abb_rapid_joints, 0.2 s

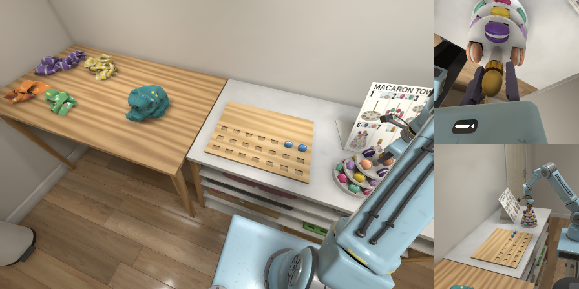R joints 10 34 -24 100 1 57 73, 520 -228 183, -1 -1 -100, 78 -63 0, 38. Torso joints 535. Base. Camera 8 209 712, 54 20 -82, 34 -94 0
MoveAbsJ [9.8,34.4,-23.5,100.5,1.5,57.0,73.2], vmax, fine, tool0;
g_MoveTo 37.6;
Set_torso [535.0];
Set_base [0.0,0.0,0.0];

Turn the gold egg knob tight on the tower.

MoveAbsJ [14.1,33.3,-15.9,100.4,-3.7,55.9,51.9], vmax, fine, tool0;
Set_base [0.0,-0.2,0.0];
